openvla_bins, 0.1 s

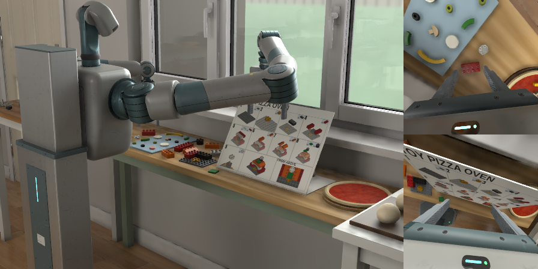R 235 -77 1981, 0 96 26, 81 16 -57, 128. L -253 -52 2598, 0 96 26, -100 2 -6, 78. Base. Camera 692, 0 -96 -26

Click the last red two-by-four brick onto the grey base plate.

128 128 128 128 128 128 255 128 132 129 128 128 128 155 128 128 128
